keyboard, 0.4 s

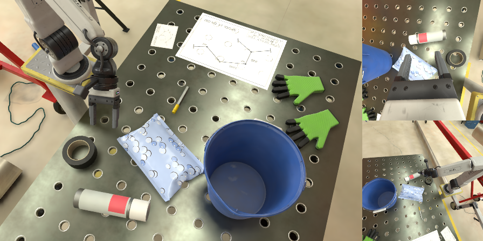R -197 657 354, -8 71 -70, -98 7 18, 50. Camera 995, 1 88 48, 100 -1 0

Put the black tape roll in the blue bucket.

> a41 f85 w5 k1 e12 j2
